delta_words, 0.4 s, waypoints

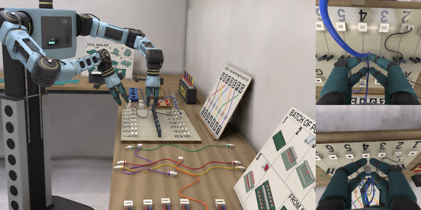R -149 388 1663, 45 89 9, -8 -6 99, 4, tips 19 -10 131, 19 10 131, -19 13 132, -19 -13 132. L -17 405 1690, -3 100 -1, -10 1 99, 1, tips 18 6 130, 19 -10 131, -19 -9 130, -19 8 130. Base. Camera 509, 1 24 97, 100 -3 0

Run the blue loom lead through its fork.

R right 25 down 24 away 64 tipaway 1 close 1t500501500i500499500m500463475r500537475 L right 18 down 14 away 47 cw 1 tipright 1 close 1t500496499i500509497m500507497r500494497 B500500500
